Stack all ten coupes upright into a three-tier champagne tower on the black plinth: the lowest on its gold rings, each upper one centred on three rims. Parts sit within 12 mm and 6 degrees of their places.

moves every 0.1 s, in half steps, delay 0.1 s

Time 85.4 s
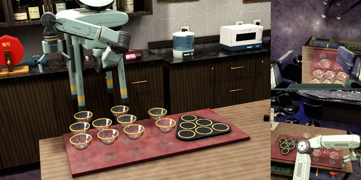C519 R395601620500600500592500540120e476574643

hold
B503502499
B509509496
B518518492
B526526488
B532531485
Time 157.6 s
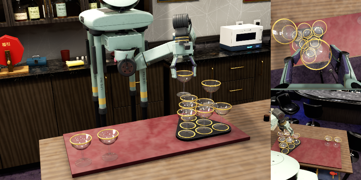C519 R554608601503597475401500486082e566589696

R548524510
R531532503
R519532497
R506526496
R503520497500500500519
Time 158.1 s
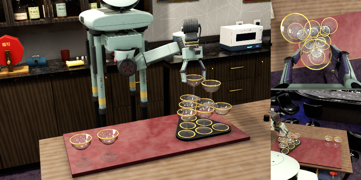C519 R562616602504597475401500486082e567594699

R503510499
hold
hold
hold
hold
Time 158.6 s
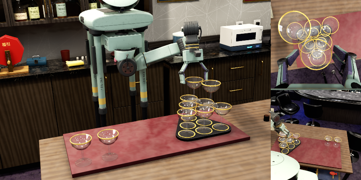C519 R562617602503597474401500486101e567595700

hold
hold
R498478499
R493458495
R468450479500504500500
R443456461500510500500
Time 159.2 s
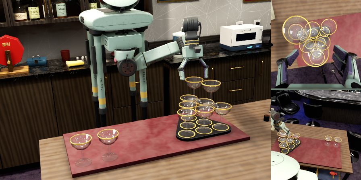C519 R560610600503597474401500487101e566590696

R423474446500514500500
R417496441500516500500
R415512440500516500500
R411518439498518499500
R414522442498520499500
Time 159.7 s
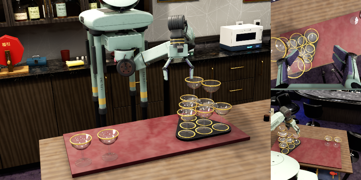C519 R537608584500597474400500502101e563586679

R414524442500522500500
R415526440499522502500
R417526441499522502500
R417526441500522500500
R415526440498522499500
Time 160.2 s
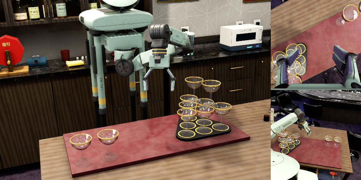C519 R514615568494597476403500522101e556586659

R413526440497524501500
R416524443497524501500e461518426
R414526442497522501500
R417526441499520502500
R417526441500520500500
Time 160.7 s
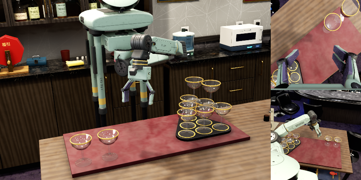C519 R492622553489597477409500541101e547589642

R417528441498520499500
R418530444497518501500
R423532446497516501500
R432532452498512499500
R445530460498510499500
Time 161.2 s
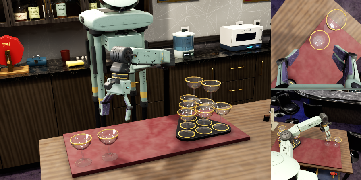C519 R470630538486597479417500556101e530593624

R461528474
R480524485499504502500
R494514493
hold
hold
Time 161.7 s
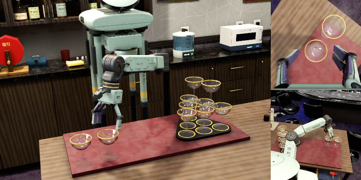C519 R463636533484597480420500560101e522597618

hold
R500516500
R500534500
R502544501
R502546501
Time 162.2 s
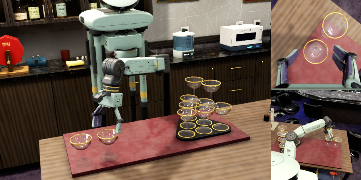C519 R463642533484597480420500560101e524600618

R500538500
R500526500
R500512500
hold
hold
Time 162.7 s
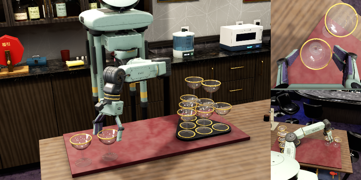C519 R463648533484597480420500560101e525603618

R500500500500500500477
hold
hold
hold
hold
hold
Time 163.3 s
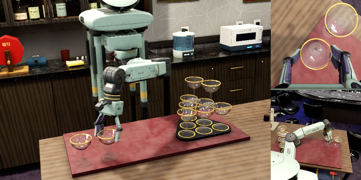C519 R463648533484597480420500560083e525603618

hold
R500500500500500500494
R500498500
R500490500
R500480500
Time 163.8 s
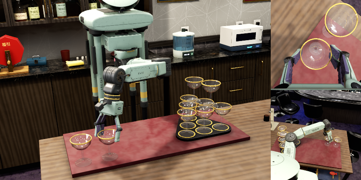C519 R463648533484597480420500560082e525602618

R500468500
R500460500
R500462500
R500470500
hold
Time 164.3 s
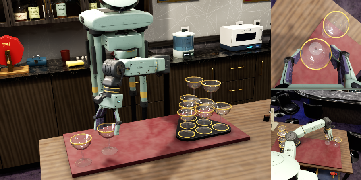C519 R463639533484597480420500560082e523598618

R500496500
hold
hold
R511486505
R524472511
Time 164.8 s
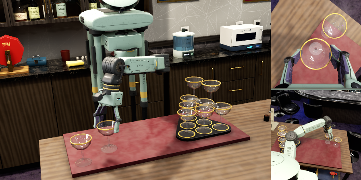C519 R464637533484597480420500560082e523597618

R545462522
R562460532
R580460538
R586464543
R590464544
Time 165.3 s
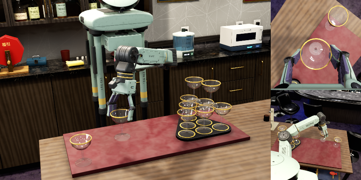C519 R479628541484596479420500560082e533594626

R590466544
R591468542
R592470543e546500553
R593470546e544502554
R592470545
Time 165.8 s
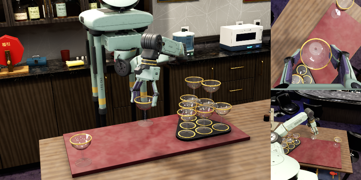C519 R507618554484596479420500560082e550592644

R590468544
R592468543
R592472543
R590474544
R590478544
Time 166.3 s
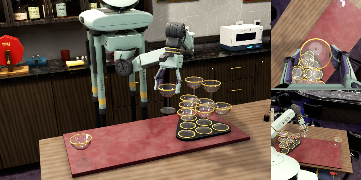C519 R529611565484597479420500560082e557591656

R586484543
R579492539
R569502537
R556514531
R546522525e511498540
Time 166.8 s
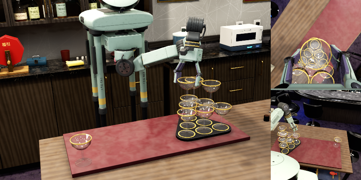C519 R552609577484597479420500560082e563592670

R529528517e508496536
R515530511
R507528505
R505520504500500500518
R503510503
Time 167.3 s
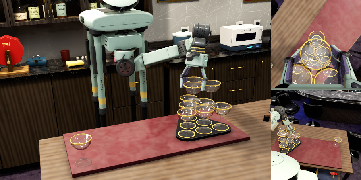C519 R557617580484597479420500560083e565594675

hold
R498500499
hold
hold
R500500500
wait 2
R498480499
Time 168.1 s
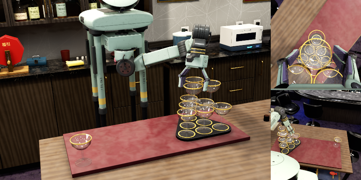C519 R557617580484597479420500560100e565594676

R491460496
R460460482
R427476468497500501500
R409494458
R409506458497500501500
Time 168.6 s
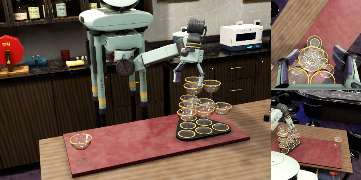C519 R546610575484596478420500560100e562589669

R406510456497500503500
R406514456
R409518458497500503500
R406520456
R407520459497500503500
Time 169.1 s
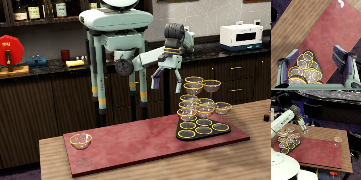C519 R520614563482596476420500560100e556589656

R407518459494500504500
R409518458494500504500
R406520456496500505500
R409518458496500505500
R408518457
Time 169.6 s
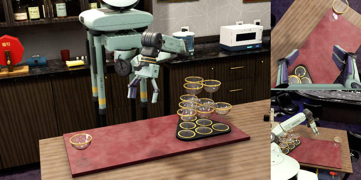C519 R495619551480594473420500560100e547589642

R408518457495500502500
R408520457494500504500
R409520458
R409520458495500502500
R406520456495500502500
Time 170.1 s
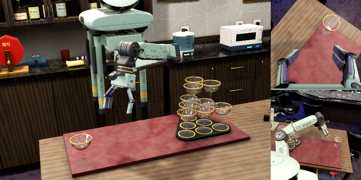C519 R469624539478593470420500560100e533590627

R409520458497500503500
R411524458496500505500
R413526459
R424526464495500502500
R440526471
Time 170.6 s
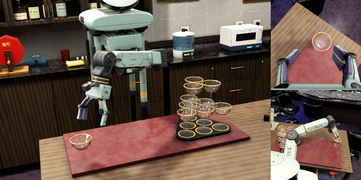C519 R444631528475591468420499560100e515593615

R461526480
R479524488
R492514494
hold
hold
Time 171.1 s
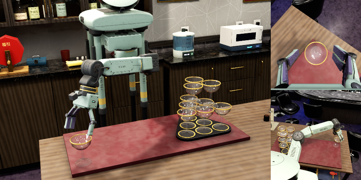C519 R437636524475591467420500560100e510596613

R500516500
R500532500
R500542500
R500546500
R503538499
